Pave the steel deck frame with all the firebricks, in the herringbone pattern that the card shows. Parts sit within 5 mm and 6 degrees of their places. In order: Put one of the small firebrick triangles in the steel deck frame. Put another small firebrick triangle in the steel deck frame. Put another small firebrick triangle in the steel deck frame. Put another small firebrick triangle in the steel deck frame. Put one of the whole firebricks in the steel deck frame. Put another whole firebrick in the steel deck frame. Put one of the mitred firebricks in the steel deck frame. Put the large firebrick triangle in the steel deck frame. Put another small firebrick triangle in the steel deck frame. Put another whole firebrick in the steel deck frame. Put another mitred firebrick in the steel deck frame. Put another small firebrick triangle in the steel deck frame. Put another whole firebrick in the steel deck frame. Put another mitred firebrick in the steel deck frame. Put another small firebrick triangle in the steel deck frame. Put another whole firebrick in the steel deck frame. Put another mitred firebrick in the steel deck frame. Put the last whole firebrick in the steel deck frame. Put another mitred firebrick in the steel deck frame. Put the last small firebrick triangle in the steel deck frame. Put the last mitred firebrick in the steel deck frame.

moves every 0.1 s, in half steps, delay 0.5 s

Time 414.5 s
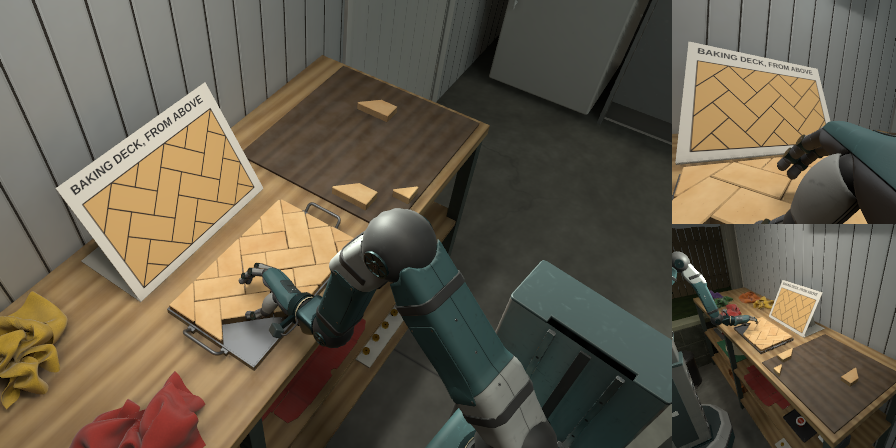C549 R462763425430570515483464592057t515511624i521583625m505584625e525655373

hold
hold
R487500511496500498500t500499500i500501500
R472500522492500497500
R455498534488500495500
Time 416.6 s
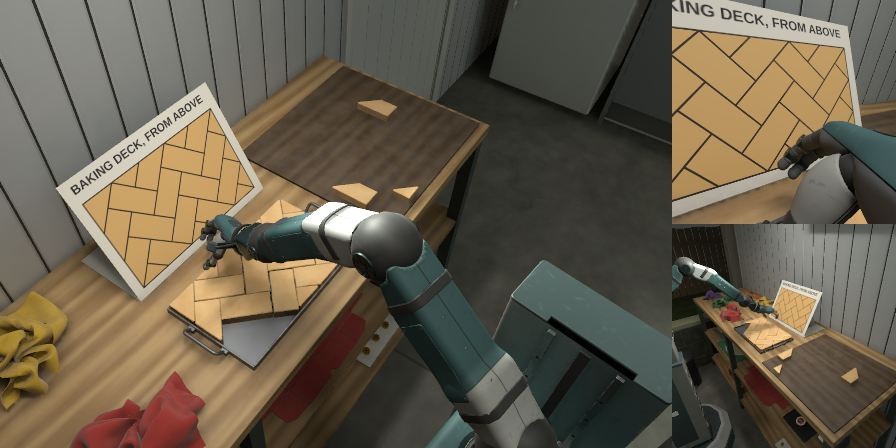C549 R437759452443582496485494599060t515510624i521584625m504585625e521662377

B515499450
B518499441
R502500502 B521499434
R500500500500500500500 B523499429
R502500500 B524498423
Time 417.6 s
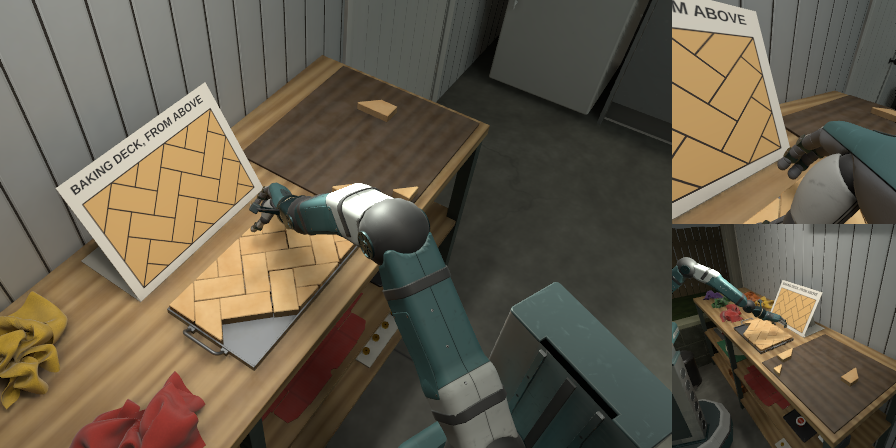C549 R466759480444582513515494599060t515510624i521584625m504585625e524662384

B520499437
B518499445
R500500500 B515499453
B511499463
R500500500 B507499475
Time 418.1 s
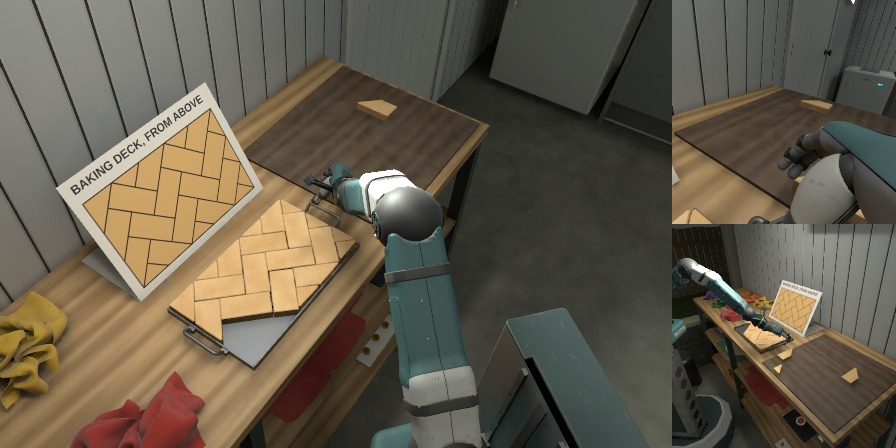C549 R501759499451582529542494590060t515510624i521584625m504585625e529662390

B504499487
R498500500
R498500500
hold
hold
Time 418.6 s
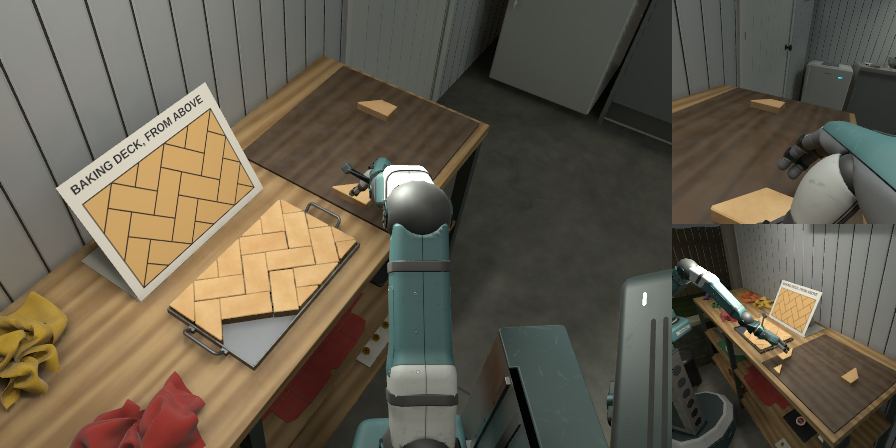C549 R525759505456582537558494581060t515510624i521584625m504585625e533662393

R492508505 B500500500
R485518511500498500500
R483530515500498500500
R483536513500498500500
R489536507
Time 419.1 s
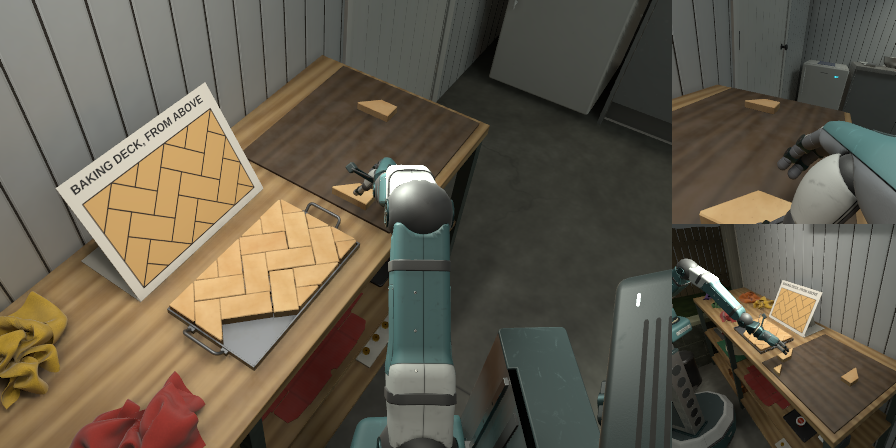C549 R526759505457582538559494581060t515510624i521584625m504585625e534662393

R498532502
R500530500
R500526500
R500516500
hold
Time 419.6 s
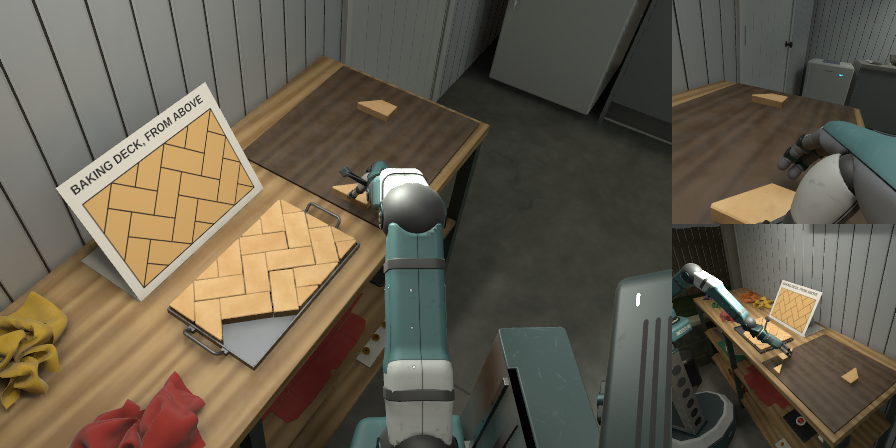C549 R522765508456582537557494582060t515510624i521584625m504585625e532667397

hold
Rt501505500i500495500m500495500
hold
Ri500495500m500495500
Rt500504500i500495500m500495500
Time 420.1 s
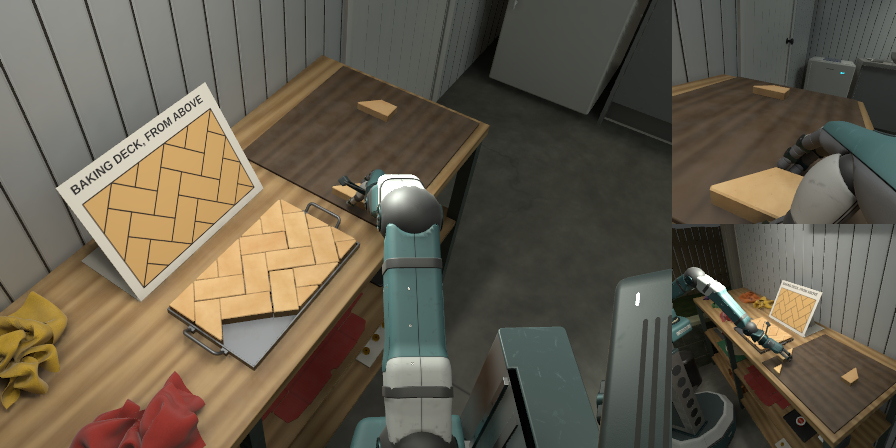C549 R522772508456582537557494582060t515510624i521584625m504585625e532672399

Rt500499500i499500500m500495500
Rt500502500i500498500m501500500
R500500498t501510499i500494500m500499500
Rt501518498i500490499m500496499
Rt501519497i500488498m500494498
R500492500t501519497i499487498m500492499
R500484500i499487498
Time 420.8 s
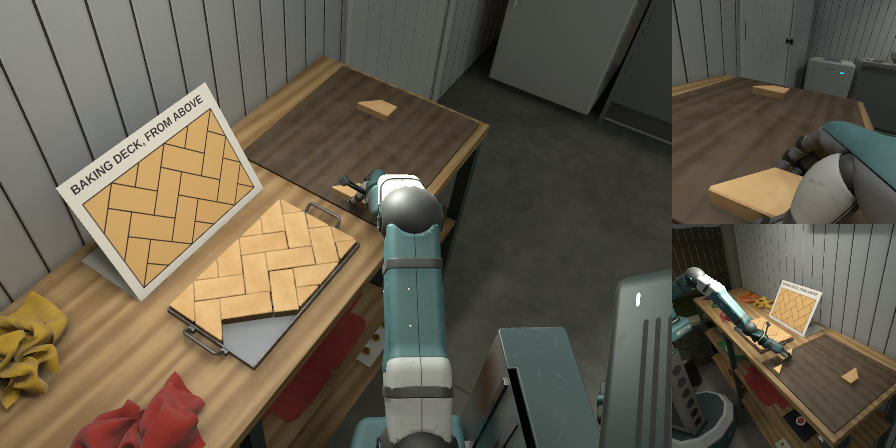C549 R522772508456582537557494582051t515513625i521579625m504578625e532672399

R500468500t501519497m500493499
R500454500i500487498
R500450500
R500456500
R500476500
R500490500
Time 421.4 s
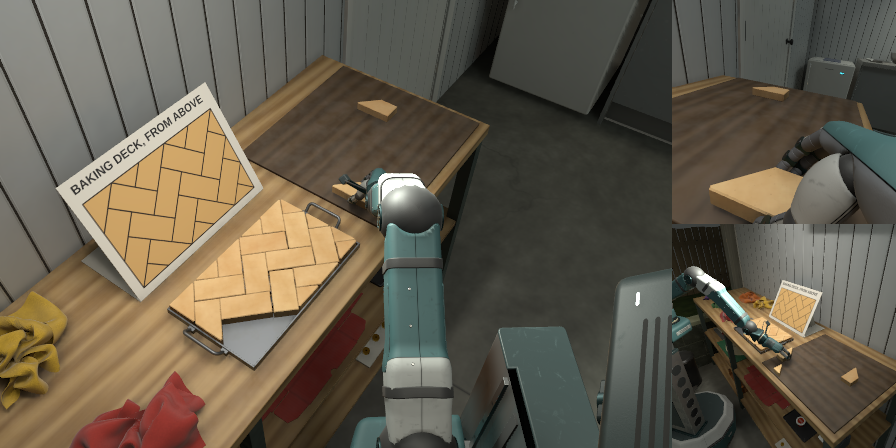C549 R522770508456582537557494582048t515515624i521578625m504578626e532671399

hold
hold
R493496491497494494500
R488492481491486485500
R479486468484476477500
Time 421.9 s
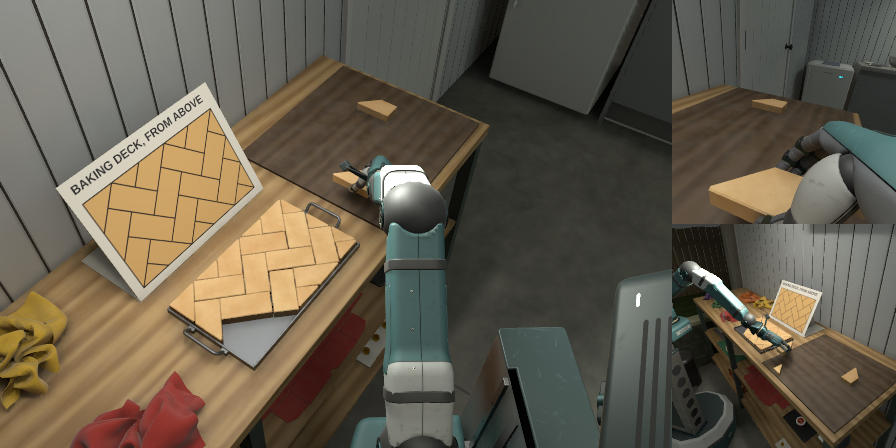C549 R523760508456582537557494582048t515515625i521578625m504578626e532665395

R469482457477466468500
R462482449473456464500
R460482445471450461500
R457482440467444461500
R453482436465438461500
R451486434467432463500
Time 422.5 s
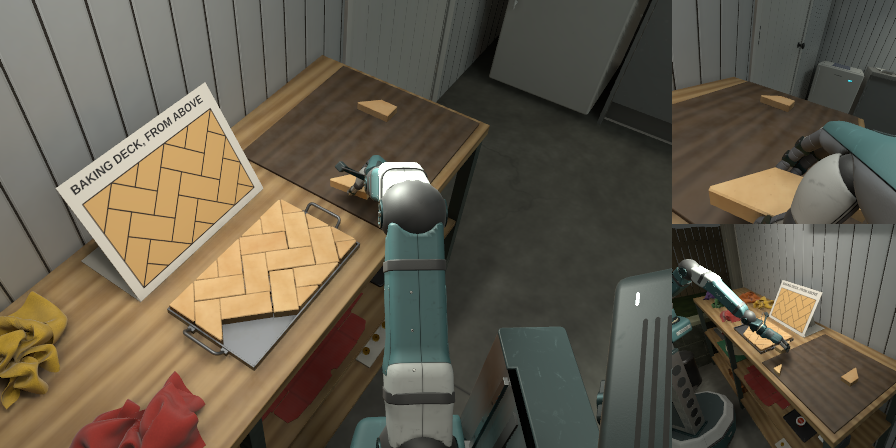C549 R520759504461588527548494587048t515515625i521578625m504578626e531662393

R449490432467430467500
R449490432466428471500
R451492432466426473500
R454496430468426477500
R454498430467426481500t503520497
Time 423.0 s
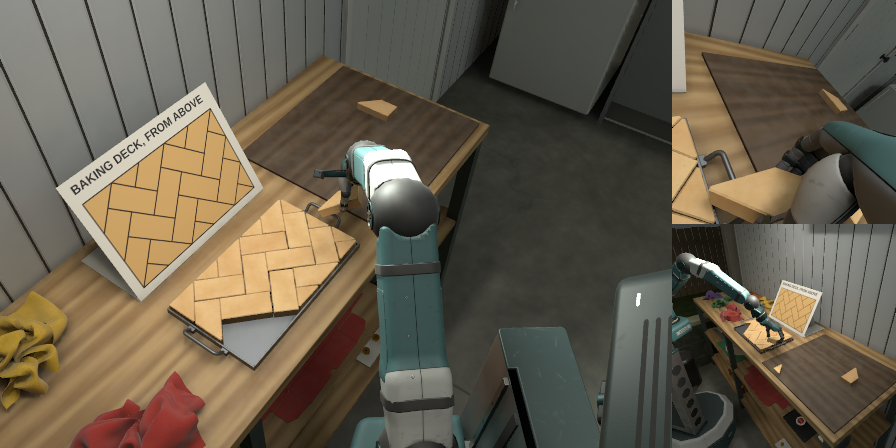C549 R511755487491599489503511599048t515515625i521578625m504578626e526656388

R454500430467424483500
R454502430465424485500
R456504428465424489500
R460504428465424491500
R462504429464424495500
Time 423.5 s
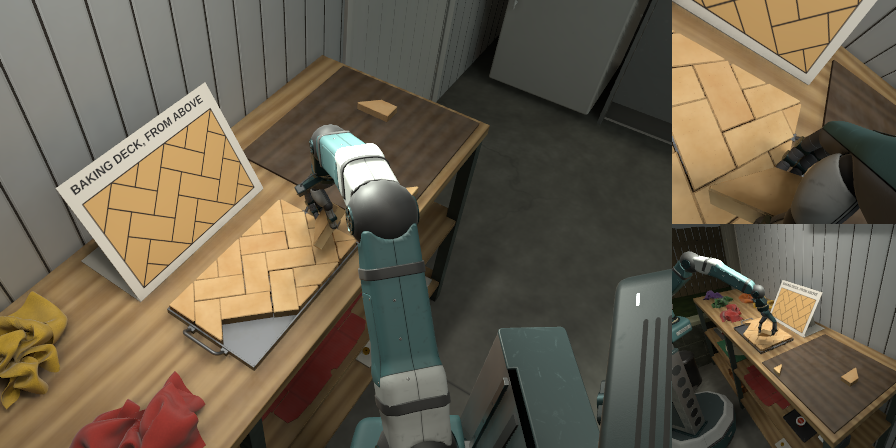C549 R500753468533589469449544574048t515515625i521578625m504578626e519656387

R462506429462424497500
R462508429460426499500
R464510429460428501500t500519496
R466510429458428502500
R468510429455428504500
